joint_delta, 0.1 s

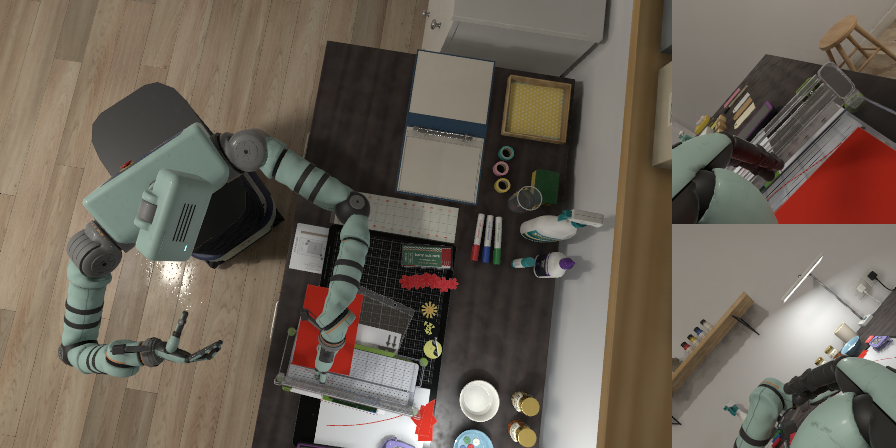R joints 54 59 5 134 -98 41 -99, 496 -95 228, -23 96 14, 97 24 0, 81, tips 13 -10 103, 18 89 104, 3 90 105. L joints 101 51 -47 83 98 -75 26, 726 72 42, 9 -9 -99, -69 71 -13, 81, tips 13 10 103, 18 -89 104, 3 -90 105. Torso joints 25. Camera 594 212 1238, -12 8 -99, 58 82 0

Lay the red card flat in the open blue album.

Rt500500500 L495500500503497504501500t500500500i500500500m500500500
